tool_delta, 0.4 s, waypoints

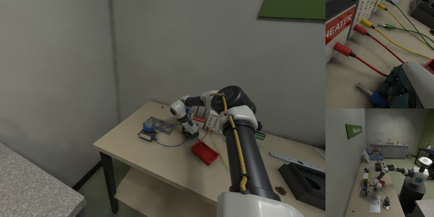R 231 468 549, 6 99 16, 92 0 -39, 12, tips 17 28 107, 17 66 108, 6 44 75, -10 41 66, -22 40 59. Base. Head -43 20. Camera 464, 6 47 88, 99 -12 0

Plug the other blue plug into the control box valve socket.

R500500500500500500491t500505500i501491500m500500500r500500500l500500500 B500500500
